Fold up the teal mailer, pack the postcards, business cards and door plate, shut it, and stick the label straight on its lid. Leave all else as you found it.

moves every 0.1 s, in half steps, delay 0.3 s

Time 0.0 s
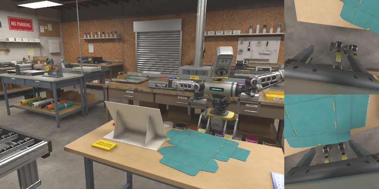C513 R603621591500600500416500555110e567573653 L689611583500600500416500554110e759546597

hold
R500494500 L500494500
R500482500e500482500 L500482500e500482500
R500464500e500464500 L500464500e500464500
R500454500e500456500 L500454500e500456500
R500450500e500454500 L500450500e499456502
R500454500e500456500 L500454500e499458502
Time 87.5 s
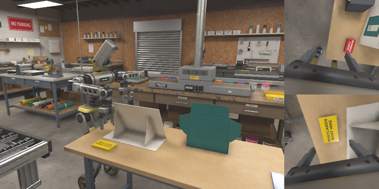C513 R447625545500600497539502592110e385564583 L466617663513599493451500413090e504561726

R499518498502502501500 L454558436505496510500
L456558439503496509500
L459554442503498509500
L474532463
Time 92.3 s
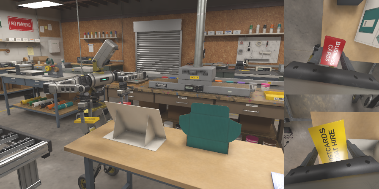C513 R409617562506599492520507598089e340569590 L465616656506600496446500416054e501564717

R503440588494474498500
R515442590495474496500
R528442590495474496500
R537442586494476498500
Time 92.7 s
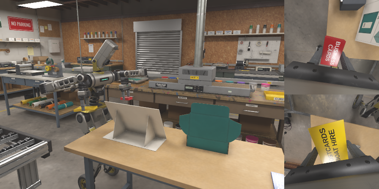C513 R404602579510599487502513599089e331570595 L468608660508600495445500416054e503559724

R547442581494476498500
R556442577495476496500e578442471
R562438573495474496500e584432477
R560440564495478496500e581432487
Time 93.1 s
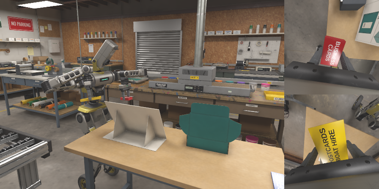C513 R410590598514598484485518597089e337567591 L468608660508600495445500416054e503559723

R538464541499486498500
R512488514 L500498500
hold
R500498500
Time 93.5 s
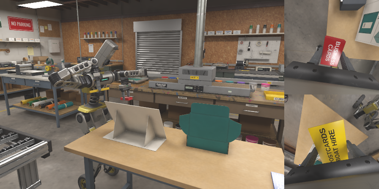C513 R423578613519597483469523592089e354553586 L468608660508600495445500416054e503559723

hold
B499500505
B497500512
B494500520
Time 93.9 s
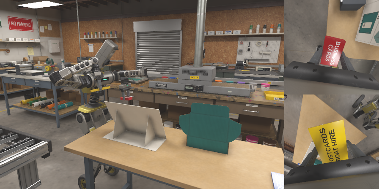C513 R423577614520597483468522592089e356552586 L468608660508600495445500416054e503559723

B491500528
L499500502 B489500536
B487499544
R502500501 B485499551
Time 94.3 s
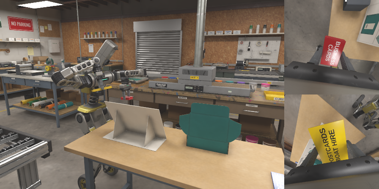C513 R426577616521597484464522591089e360551586 L469608665508600495449500414054e501559728

B483499557
L499498502 B481499562
R499498502 B479499567
B478499571
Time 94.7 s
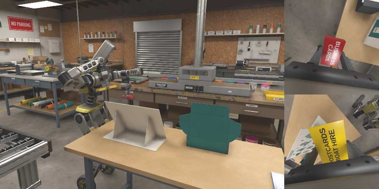C513 R434577625523597488451522584089e371551585 L469608679508600496462500408054e493559745

B478498575
B477498578
L500500500 B476498580
B476498580
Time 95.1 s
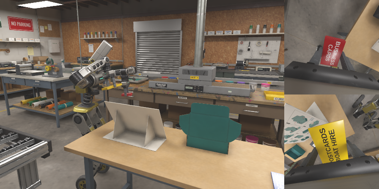C513 R443577640525597492435522572089e389551588 L465608700509600498482500402054e476559769

B476498581
B476499580
B477499578
B477498576
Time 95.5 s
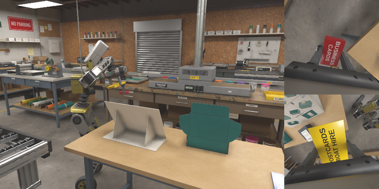C513 R449577659526597499419522554089e410551595 L456608723509600500507500400054e449559792

B478498573
B480499568
B481499563
B482499558
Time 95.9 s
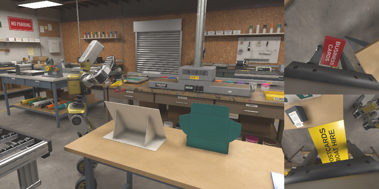C513 R450577678525597505408522533089e428551607 L442608742509600503531500405054e418559808

B484499552
B487499545
L502500501 B489500538
B491500530
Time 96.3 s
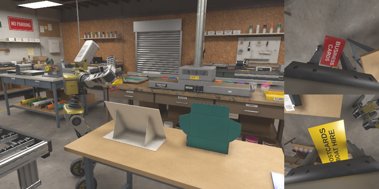C513 R447577693524597510404522515089e440551620 L427608755508600504548500412054e391559815

B493500522
R501500498 L501500498 B496500514
B499500506
B501500500
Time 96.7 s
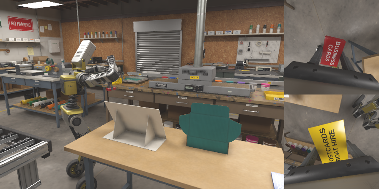C513 R445577702523597512403522504089e446551629 L418608761508600505557500418054e373559817

B504500497
B508500495
B512500493
L502500501 B516500491
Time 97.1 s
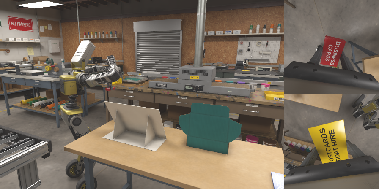C513 R445577703523597513403522503089e447551631 L417608761508600505559500419054e370559817

B519500489
B522500487
B525499485
B529499483
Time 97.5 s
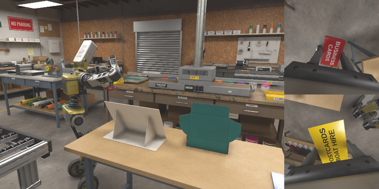C513 R449577704523597512403522505089e449551632 L423608763508600505557500418054e377559819

B532499481
B535500479
R501498498 B538500477
B541499475
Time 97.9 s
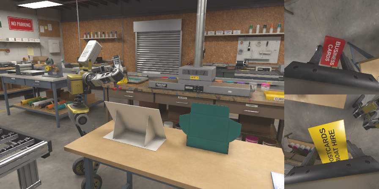C513 R459577705524597511403522510089e455551633 L436608766508600505552500415054e391559823

L501500498 B544498473
R500500500 B547499472
B550499470
B552499469
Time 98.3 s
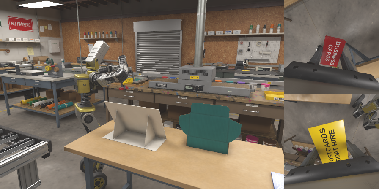C513 R473577707524597509404523517089e463552635 L454608769508600504546500411054e413559829

B555498467
B557498466
B559498464
B561498463
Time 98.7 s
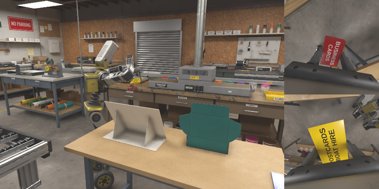C513 R491577707525597507406523526089e474552636 L478608770509600503538500407054e442559834

B563498462
B565497461
B567497460
B568498459
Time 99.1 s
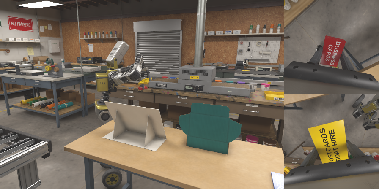C513 R512577705526597504410523536089e487552637 L506608769509600502527500404054e477559837

B570498458
B571497457
R501500498 B572497456
B573497456
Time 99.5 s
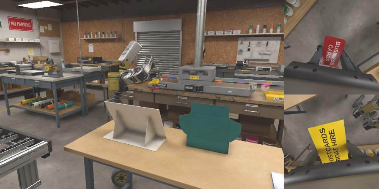C513 R536577700526597501415522548089e502552635 L538608764509600501515500401054e517559835

B573497456
B574497456
B574497455
B575497455
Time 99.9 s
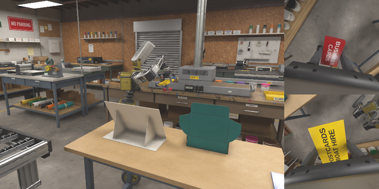C513 R560577691526597497422522559089e518552632 L571608755509600500501500400054e560559828

B575497455
B575497455
B574497455
B574497455
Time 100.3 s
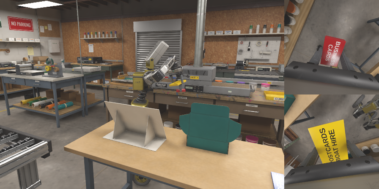C513 R584577679525597494431522569089e534552626 L604608740509600499487500401054e603559814

B573497456
B572497457
B571497457
B571497457
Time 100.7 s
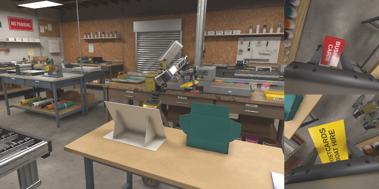C513 R605577663524597490441522578089e549552618 L634608721509600498473500404054e643559795

B570497458
B568497459
B566498460
B564498461
